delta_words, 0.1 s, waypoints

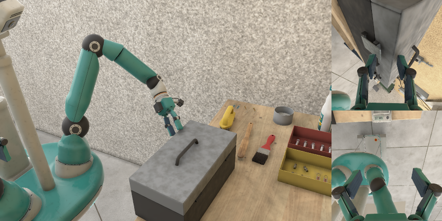R -417 396 454, 0 100 0, -50 0 -87, 96. L -7 654 959, 34 60 -72, 54 -75 -37, 43. Camera 828, -4 51 86, 100 7 0

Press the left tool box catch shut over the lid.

R left 1 up 1 tipaway 0 L left 12 near 1 tipaway 1 tipleft 1 open 6
